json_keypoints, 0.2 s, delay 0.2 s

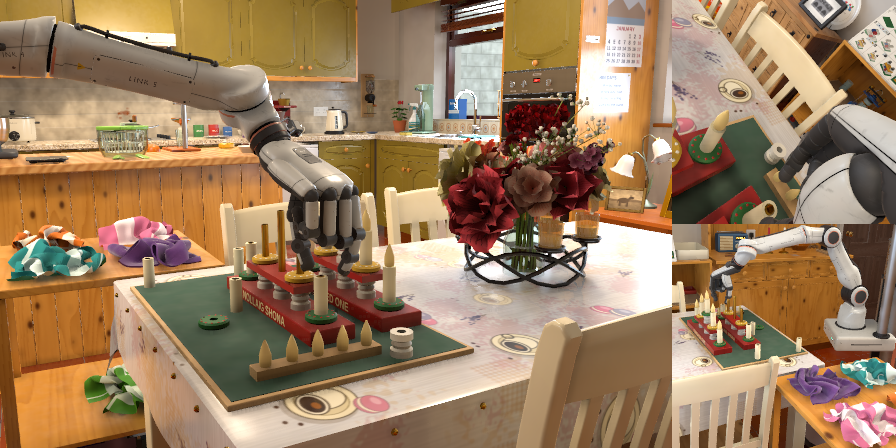R 760 96 904, 2 -1 -100, 78 -62 2, 27, tips 21 33 177, 21 101 178, 9 62 105, -14 57 93, -30 56 84. Camera 695 -863 1136, 8 98 -18, 100 -9 -1
{"arm": {"points": [758.3, 97.1, 1023.9, 742.0, 111.2, 903.5, 778.9, 81.7, 904.3], "thumb": [21.1, 32.8, 177.0], "index": [21.4, 100.8, 177.6], "middle": [8.9, 61.8, 104.7], "ring": [-13.9, 57.2, 93.4], "little": [-30.1, 55.6, 84.4]}}

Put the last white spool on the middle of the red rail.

{"arm": {"points": [805.5, 34.7, 1029.4, 806.1, 62.8, 910.4, 835.5, 26.0, 911.2], "thumb": [21.0, 32.9, 177.0], "index": [21.2, 100.7, 177.5], "middle": [8.8, 62.3, 105.0], "ring": [-14.0, 57.3, 93.8], "little": [-29.9, 55.3, 84.7]}}
